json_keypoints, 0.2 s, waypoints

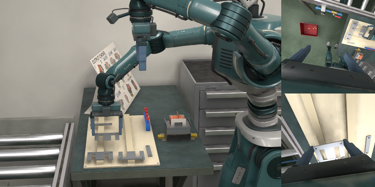R 546 -141 59, 1 6 -100, -100 0 -1, 96. L 430 234 442, 0 0 -100, 0 -100 0, 110. Base. Camera 515 1585 788, -6 -95 -31, -100 6 -1
{"right": {"points": [545.1, -148.8, 178.7, 604.2, -140.9, 59.6, 488.6, -141.3, 58.4]}, "left": {"points": [430.5, 234.5, 561.8, 430.5, 169.4, 441.8, 430.3, 299.4, 441.7]}, "base": [0.0, 0.0, 0.000]}

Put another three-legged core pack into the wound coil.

{"right": {"points": [508.4, -177.9, 201.1, 562.1, -169.8, 81.7, 456.4, -170.0, 81.0]}, "left": {"points": [430.2, 234.5, 561.8, 430.2, 169.4, 441.9, 430.1, 299.4, 441.8]}, "base": [-0.2, -0.1, 0.000]}
